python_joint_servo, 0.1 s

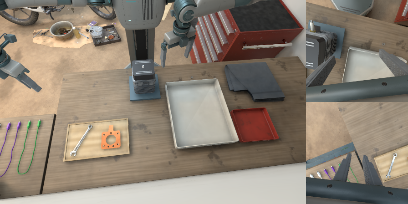R joints 124 67 -113 94 -77 98 -124, 558 -511 227, 0 0 -100, 52 85 0, 33. L joints 120 37 -103 126 -68 82 -76, 457 143 213, 1 1 -100, -35 94 0, 128. Torso joints 670. Base. Camera 973 -44 813, -43 7 -90, 12 99 2
right.servo_j([2.169, 1.166, -1.977, 1.635, -1.339, 1.705, -2.157])
right.gripper.move(0.033)
left.servo_j([2.099, 0.647, -1.798, 2.191, -1.181, 1.423, -1.321])
left.gripper.move(0.128)
torso.move(0.670)
base.move(0.000, 0.000, 0.000)

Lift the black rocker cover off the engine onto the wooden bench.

right.servo_j([2.168, 1.166, -1.977, 1.633, -1.338, 1.704, -2.159])
left.servo_j([2.095, 0.450, -1.724, 2.046, -1.122, 1.437, -1.450])
